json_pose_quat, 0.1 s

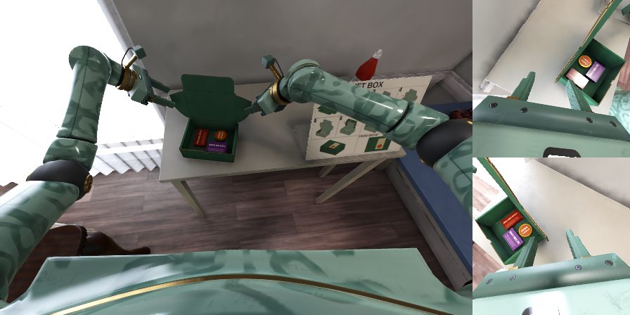R 597 -71 158, 47 46 -75, 77 -62 10, 57. L 639 220 159, 31 -59 -75, -93 -36 -10, 62. Base. Camera 150 -2 584, 50 -1 -87, -2 -100 0
{"right": {"position": [0.597, -0.071, 0.158], "rotation": [0.109, -0.838, -0.419, -0.333], "gripper": 0.057}, "left": {"position": [0.639, 0.220, 0.159], "rotation": [0.159, 0.762, -0.542, 0.315], "gripper": 0.062}, "base": [0.000, 0.000, 0.000]}

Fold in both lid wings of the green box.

{"right": {"position": [0.600, -0.052, 0.136], "rotation": [0.108, -0.838, -0.419, -0.333], "gripper": 0.034}, "left": {"position": [0.636, 0.203, 0.136], "rotation": [0.158, 0.764, -0.539, 0.316], "gripper": 0.034}}
